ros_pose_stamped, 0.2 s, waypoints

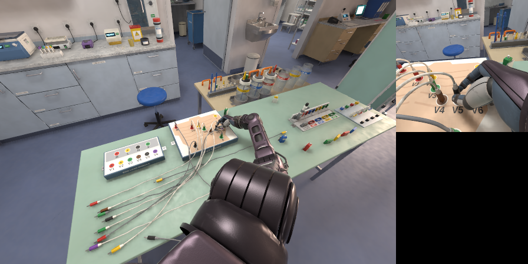R 315 -596 909, 55 48 -68, 66 -75 0, 1, tips 14 29 104, 13 49 106, 5 38 53, -9 36 47, -19 35 42. Base. Head -56 48. Camera 93 -70 1481, 37 -56 -74, -83 -55 0
pose: {position: {x: 0.3147, y: -0.5957, z: 0.9089}, orientation: {x: -0.858, y: -0.324, z: -0.374, w: 0.142}}
gripper: {position: 0.0012}
thumb: {thumb_x: 0.0136, thumb_y: 0.0294, thumb_z: 0.1043}
index: {index_x: 0.0135, index_y: 0.0486, index_z: 0.1058}
middle: {middle_x: 0.0054, middle_y: 0.0376, middle_z: 0.0528}
ring: {ring_x: -0.0086, ring_y: 0.0360, ring_z: 0.0473}
little: {little_x: -0.0187, little_y: 0.0348, little_z: 0.0424}
base: {forward: 0.0000, left: 0.0000, turn_left: 0.000}
head: {pan: -0.986, tilt: 0.830}

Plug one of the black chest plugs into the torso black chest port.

pose: {position: {x: 0.3143, y: -0.5954, z: 0.9075}, orientation: {x: -0.858, y: -0.324, z: -0.373, w: 0.142}}
gripper: {position: 0.0000}
thumb: {thumb_x: 0.0147, thumb_y: 0.0420, thumb_z: 0.0999}
index: {index_x: 0.0153, index_y: 0.0366, index_z: 0.1014}
middle: {middle_x: 0.0054, middle_y: 0.0376, middle_z: 0.0526}
ring: {ring_x: -0.0087, ring_y: 0.0361, ring_z: 0.0472}
little: {little_x: -0.0185, little_y: 0.0348, little_z: 0.0423}
base: {forward: -0.0001, left: 0.0001, turn_left: 0.000}
